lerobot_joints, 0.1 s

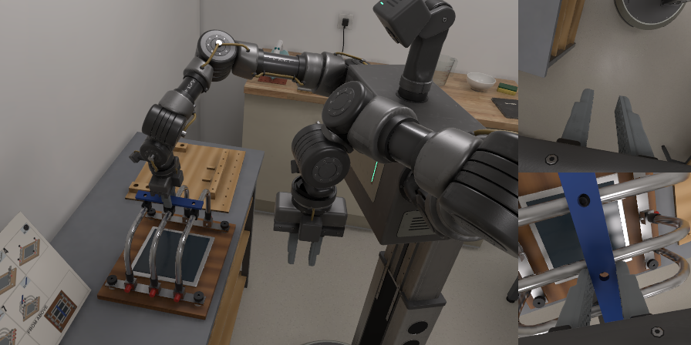R joints 102 8 -125 76 -74 19 -4, 574 -189 245, -9 -21 -97, -34 -91 23, 25. L joints 147 46 -115 139 -73 39 77, 350 289 487, 0 0 -100, -97 24 0, 24. Torso joints 923. Base. Camera 561 814 1054, -18 -79 -58, -98 18 7
{"right_j1.pos": 102.1, "right_j2.pos": 7.7, "right_j3.pos": -125.1, "right_j4.pos": 76.5, "right_j5.pos": -73.7, "right_j6.pos": 19.4, "right_j7.pos": -3.9, "right_grip.pos": 23, "left_j1.pos": 147.5, "left_j2.pos": 45.6, "left_j3.pos": -115.2, "left_j4.pos": 138.6, "left_j5.pos": -72.6, "left_j6.pos": 38.8, "left_j7.pos": 76.6, "left_grip.pos": 22, "t1.pos": 922.5, "forward.pos": 0.0, "left.pos": 0.0, "turn_left.pos": 0.0}

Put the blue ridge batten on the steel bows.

{"right_j1.pos": 101.5, "right_j2.pos": 7.6, "right_j3.pos": -125.3, "right_j4.pos": 76.1, "right_j5.pos": -73.3, "right_j6.pos": 19.0, "right_j7.pos": -3.9, "right_grip.pos": 0, "left_j1.pos": 147.5, "left_j2.pos": 45.6, "left_j3.pos": -115.2, "left_j4.pos": 138.6, "left_j5.pos": -72.6, "left_j6.pos": 38.8, "left_j7.pos": 76.5, "left_grip.pos": 22, "t1.pos": 922.5, "forward.pos": 0.0, "left.pos": 0.0, "turn_left.pos": 0.0}
